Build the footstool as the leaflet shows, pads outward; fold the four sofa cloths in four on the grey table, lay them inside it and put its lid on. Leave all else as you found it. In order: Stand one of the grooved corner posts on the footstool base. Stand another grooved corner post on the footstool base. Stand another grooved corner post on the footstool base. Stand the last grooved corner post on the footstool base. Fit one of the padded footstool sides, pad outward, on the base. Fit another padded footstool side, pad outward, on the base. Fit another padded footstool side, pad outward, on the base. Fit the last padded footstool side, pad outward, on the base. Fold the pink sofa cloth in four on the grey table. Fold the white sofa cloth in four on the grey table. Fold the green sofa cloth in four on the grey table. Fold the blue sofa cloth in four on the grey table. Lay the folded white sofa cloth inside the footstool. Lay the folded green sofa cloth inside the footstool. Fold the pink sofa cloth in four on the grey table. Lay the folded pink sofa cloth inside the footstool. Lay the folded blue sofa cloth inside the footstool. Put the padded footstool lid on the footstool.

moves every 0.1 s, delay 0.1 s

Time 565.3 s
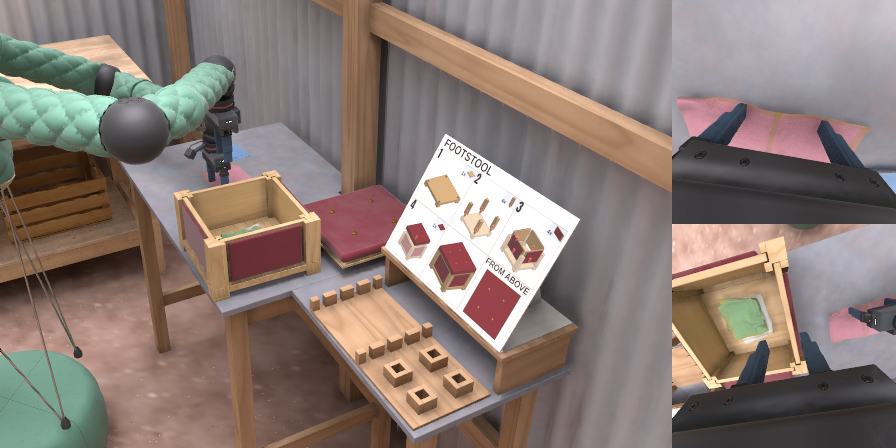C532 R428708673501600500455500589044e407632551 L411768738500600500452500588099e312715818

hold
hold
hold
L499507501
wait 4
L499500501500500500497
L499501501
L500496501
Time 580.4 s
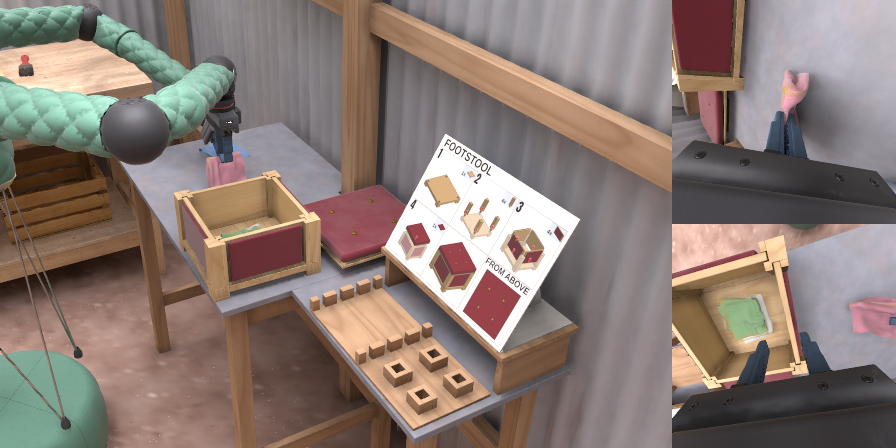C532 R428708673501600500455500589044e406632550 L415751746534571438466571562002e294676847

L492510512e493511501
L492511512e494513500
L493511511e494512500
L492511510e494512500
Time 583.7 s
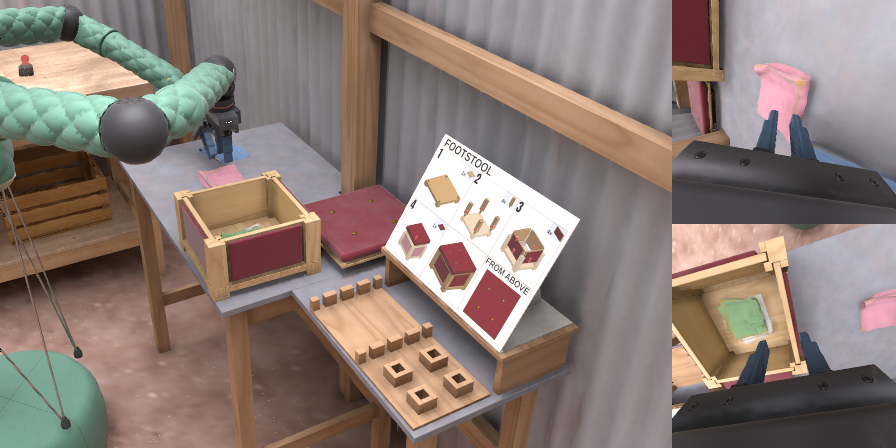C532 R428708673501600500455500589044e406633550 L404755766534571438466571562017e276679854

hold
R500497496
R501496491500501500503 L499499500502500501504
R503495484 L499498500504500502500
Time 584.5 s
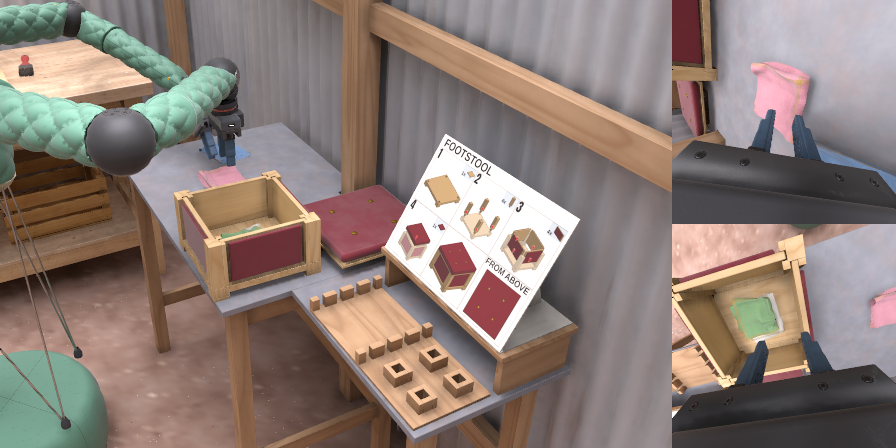C532 R432706662500600500457500590050e399636539 L404755765531577444463564567029e281673853

R510491466499503500500 L499498499508500504503e521484494
R509491468499503500500 L499498500508500504500
R509492467500502500505 L500497500508500504503
R510492466500502500500 L499498499508500505500
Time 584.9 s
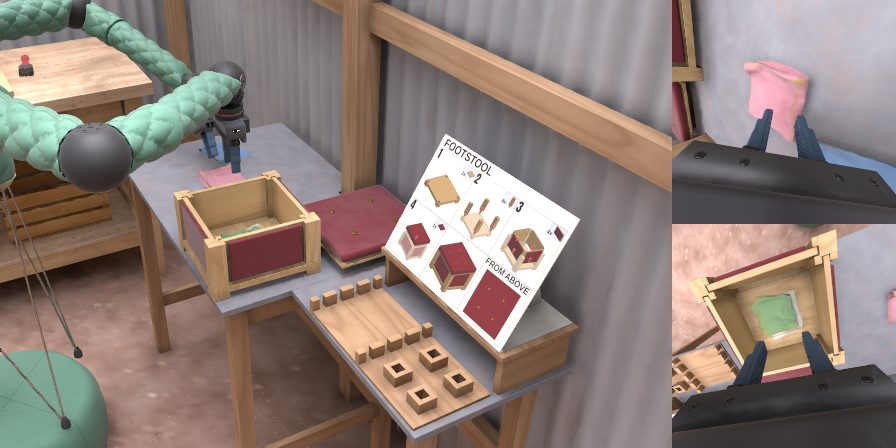C532 R436703648500600500461500592055e390638528 L404755765526584453459554574035e288665852

R511492466500503500500 L499497499508500504504
R510492468500503500500 L499498499507500504500
R510492468499502500504 L500498500507500504503
R510491468499502500500 L500498500508500504500
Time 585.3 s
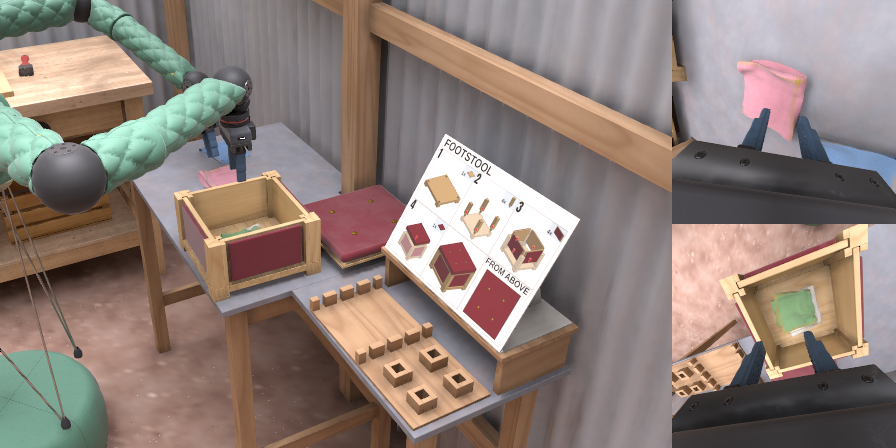C532 R441700633500600500464500593059e381643520 L405755764520591463456542579042e294660849

R510491468500503500500 L500497500508500504504
R509492467500503500500 L499497499508500504500
R509493466499503500500 L499498499508500505500
R508495466499504500500 L499501499507500504500
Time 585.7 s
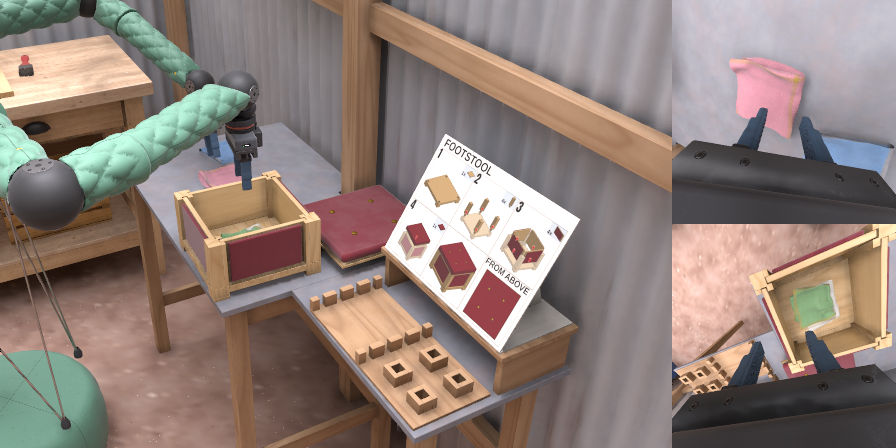C532 R446698619499600500468500595059e373646514 L405754764515595474454530584046e301655846

R508496466500504499500 L500503499507500504500
R508497466500504499500 L499504499508500504500
R507497466500504500500 L499505499508500504503e525493484
R507497466500504500500 L500506498507500504500e524496484
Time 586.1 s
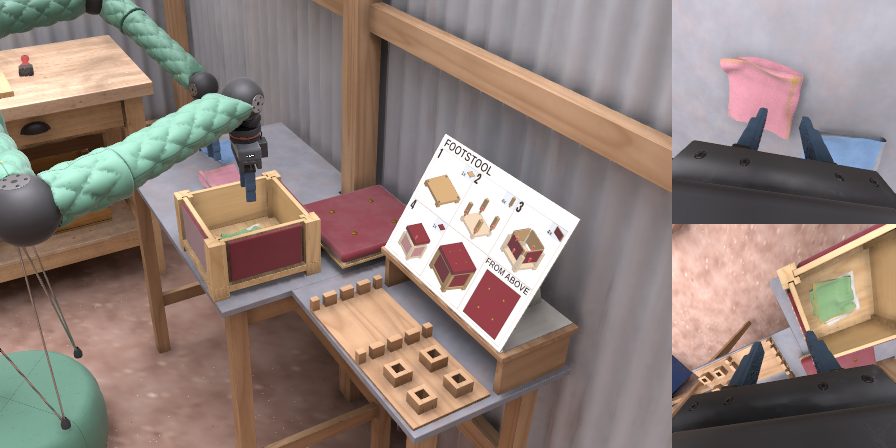C532 R451697604500600500473500596059e366650508 L405756763509598485452518586046e308652842

R508497466499505500500 L500506498507500504500
R508497466499505500500 L500508499506500503500
R507497466500504500500 L499511500505500502500
R506497471500503499500e494507497 L498514500e510506491
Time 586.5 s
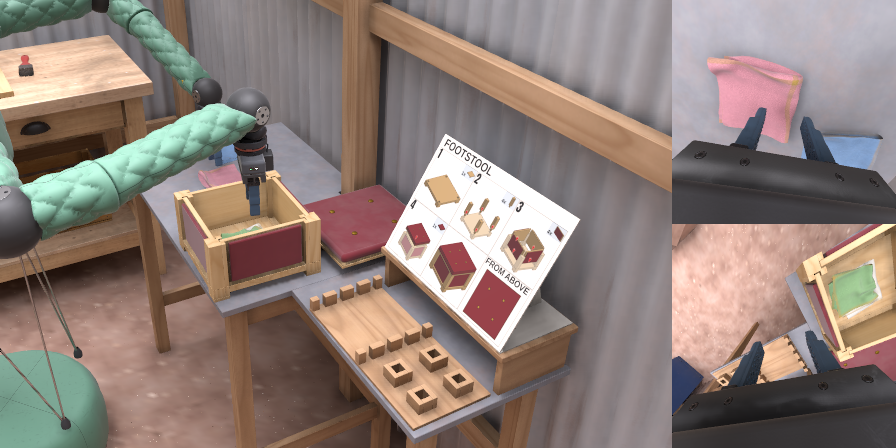C532 R455696589499600500480500598059e359653504 L406760763503600494452507587049e314651837

R505497475499503499500 L499514500501500501500e509511493
R503497482499503500500 L499511500e507513494
R502497488e503499501 L499507500e505509494
R500498495
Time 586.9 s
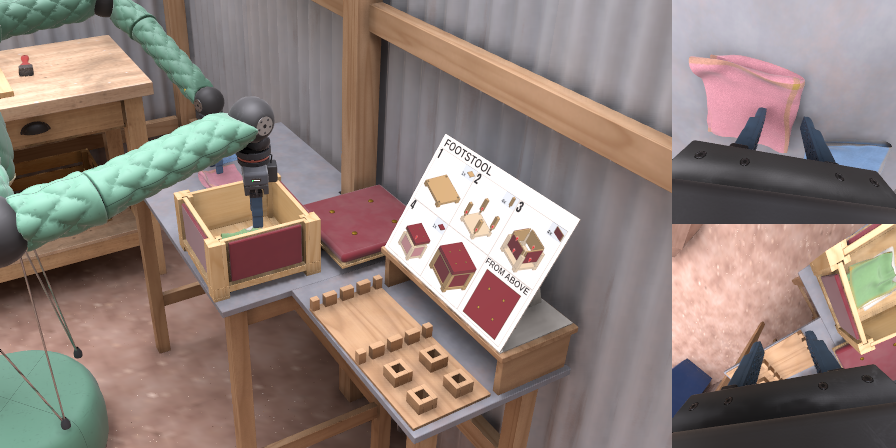C532 R457696579499600500484500599059e356654503 L406765763502600495451505587049e316654836

L499501501
hold
hold
R498498500
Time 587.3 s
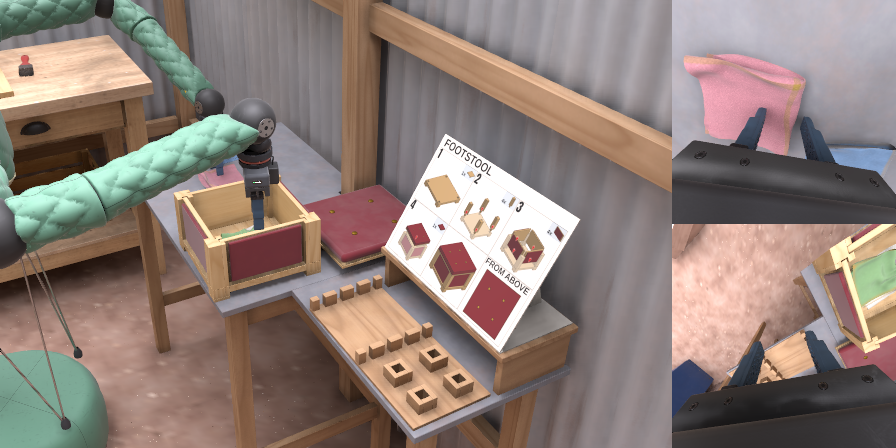C532 R457696578500600499484501599059e356656503 L406766763502600496452505587049e316654836

hold
R498498500
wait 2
L499500500
L499503500
L498505500
L499505500
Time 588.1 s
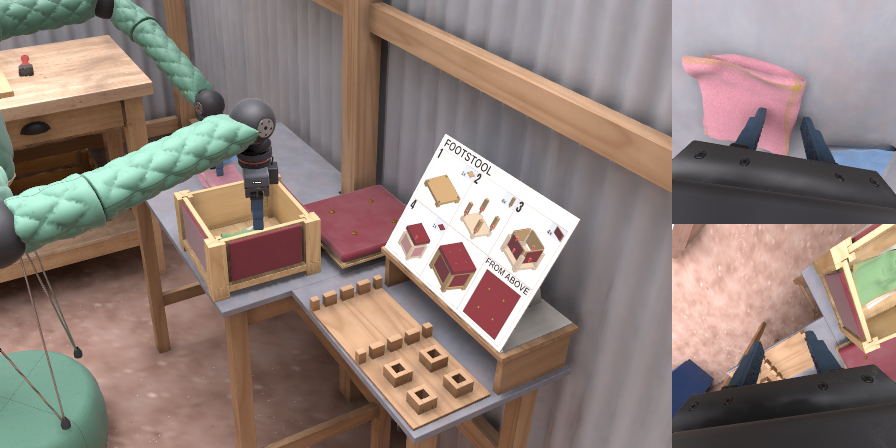C532 R457696578500600499484501599059e356656503 L406768763502600495452505587049e316655836

L499506500
L499507500
L499508500
hold
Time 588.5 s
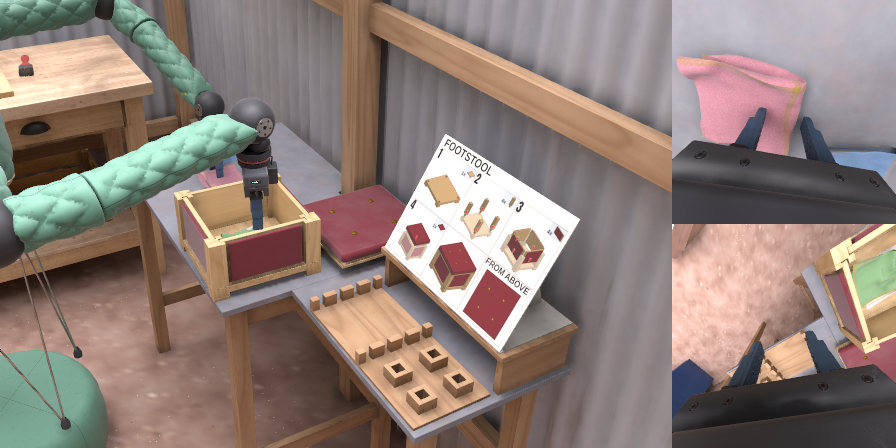C532 R457696578500600499484500599059e356655503 L406768762502600497452504587049e317655835

R499498501
hold
L499508500499500499495
hold
L499507500
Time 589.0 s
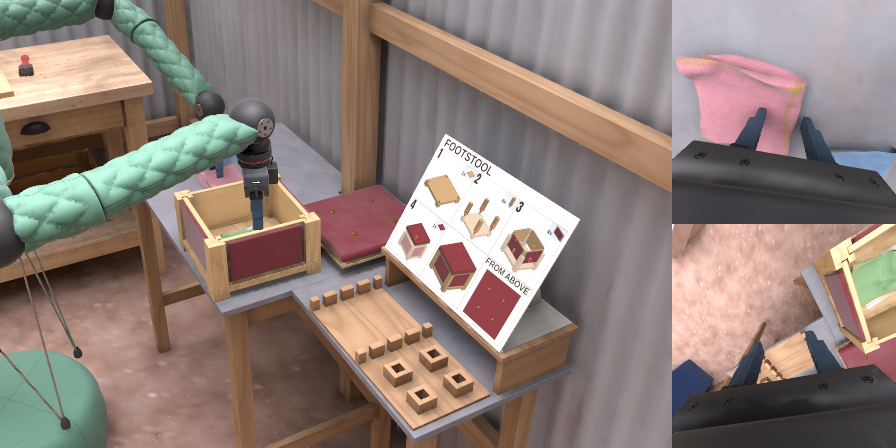C532 R457696578500600499484501599059e357655503 L406768763502600497451504587044e317655835

hold
L499507500499500499494
hold
hold
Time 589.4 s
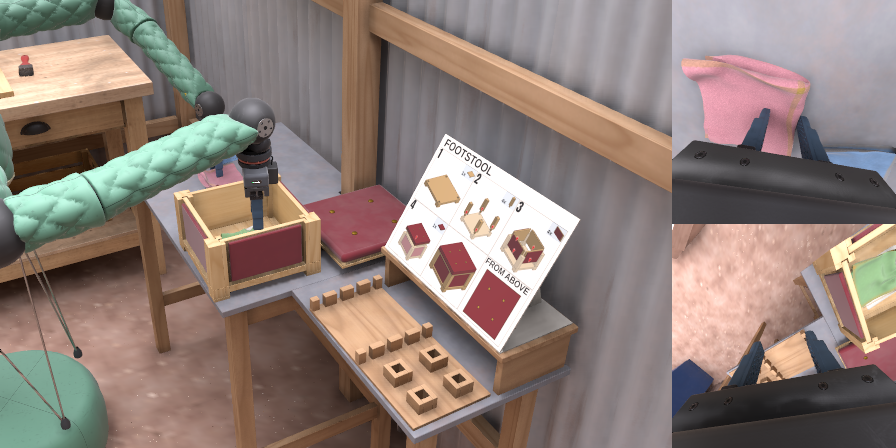C532 R457696578500600499484501599059e357655503 L406768763502600496451504587039e317655835

hold
L498508500499500500494
hold
L498507500
hold
